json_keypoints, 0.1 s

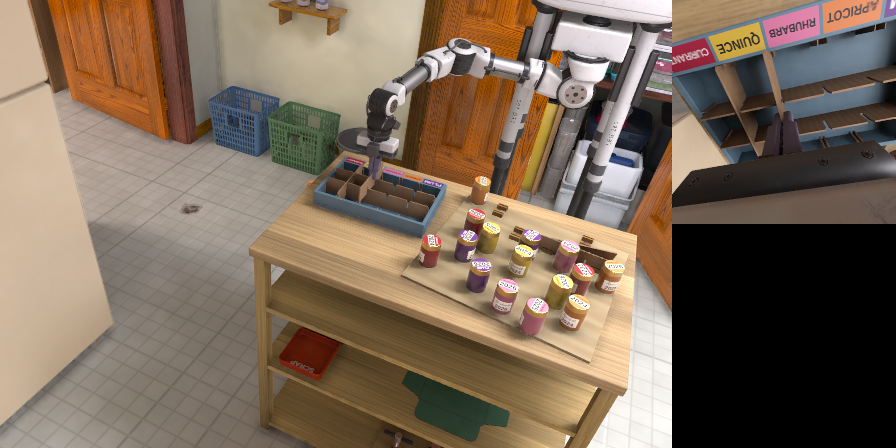R 671 -462 926, 5 0 -100, 0 100 0, 1. Base. Camera 1989 -33 1783, -74 -30 -60, -42 91 6
{"arm": {"points": [665.0, -461.9, 1045.4, 671.1, -472.5, 925.5, 671.0, -451.1, 925.5]}, "base": [0.0, 0.0, 0.000]}

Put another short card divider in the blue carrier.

{"arm": {"points": [674.4, -461.1, 1033.6, 674.5, -471.7, 913.6, 674.4, -451.3, 913.5]}}
